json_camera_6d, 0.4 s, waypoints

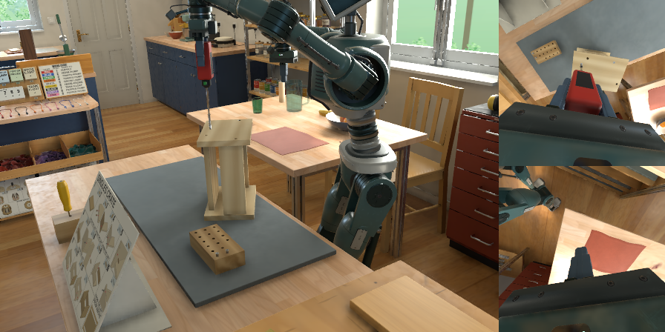R 149 -373 1972, 5 93 36, -88 -13 46, 0. L -137 -312 1364, 3 93 37, 12 -37 92, 42. Base. Camera 737, -5 -93 -37
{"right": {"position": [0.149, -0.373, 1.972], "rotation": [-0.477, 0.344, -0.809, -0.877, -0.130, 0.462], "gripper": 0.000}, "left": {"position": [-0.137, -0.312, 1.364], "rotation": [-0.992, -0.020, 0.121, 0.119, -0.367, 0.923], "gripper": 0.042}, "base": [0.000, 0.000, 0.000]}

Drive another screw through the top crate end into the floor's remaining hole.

{"right": {"position": [0.149, -0.373, 1.972], "rotation": [-0.477, 0.344, -0.809, -0.877, -0.130, 0.462], "gripper": 0.000}, "left": {"position": [-0.144, -0.309, 1.390], "rotation": [-0.993, -0.019, 0.115, 0.114, -0.368, 0.923], "gripper": 0.032}, "base": [0.000, 0.000, 0.000]}
